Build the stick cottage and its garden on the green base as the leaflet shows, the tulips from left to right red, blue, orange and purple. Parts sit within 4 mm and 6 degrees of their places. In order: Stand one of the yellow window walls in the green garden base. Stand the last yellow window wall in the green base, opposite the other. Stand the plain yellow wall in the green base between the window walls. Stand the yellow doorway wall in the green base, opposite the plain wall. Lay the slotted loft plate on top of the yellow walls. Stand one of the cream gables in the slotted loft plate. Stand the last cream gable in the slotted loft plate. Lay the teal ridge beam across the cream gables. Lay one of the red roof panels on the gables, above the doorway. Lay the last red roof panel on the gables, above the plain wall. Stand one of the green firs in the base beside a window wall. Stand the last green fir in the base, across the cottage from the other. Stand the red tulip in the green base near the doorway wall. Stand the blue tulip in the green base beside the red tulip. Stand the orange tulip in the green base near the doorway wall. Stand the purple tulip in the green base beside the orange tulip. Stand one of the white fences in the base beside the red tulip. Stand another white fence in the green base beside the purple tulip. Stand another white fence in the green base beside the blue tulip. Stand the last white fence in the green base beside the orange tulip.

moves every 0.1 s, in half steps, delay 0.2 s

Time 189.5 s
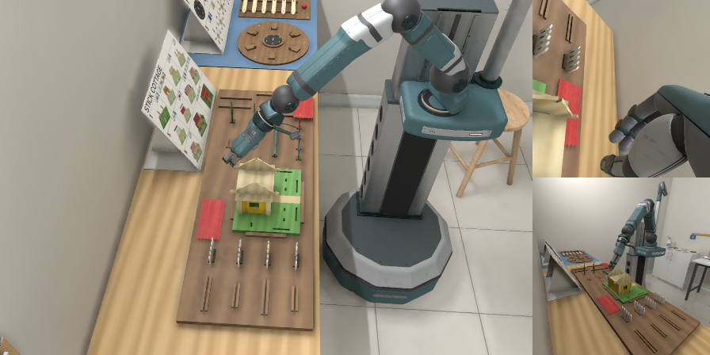C550 R487763487468592524431494428016t515531624i521562625m504562625e591667523

R545590673475560480500
R572604704470574480500
R595604705467578480500
R607588681470574484500
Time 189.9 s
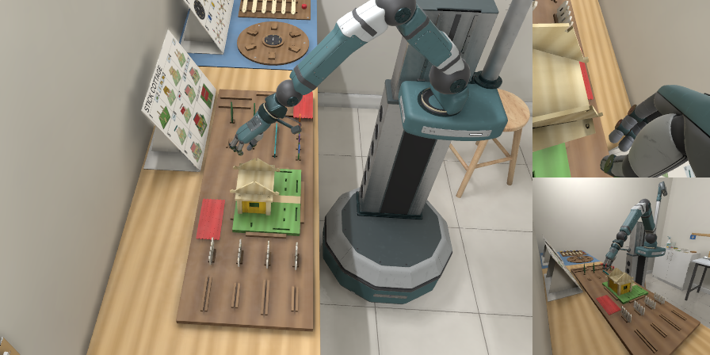C550 R495777514484597518411494455016t515531624i521562625m504562625e590666531

R597564638476560489500
R569538588486540493500
R531518543493518496500
hold
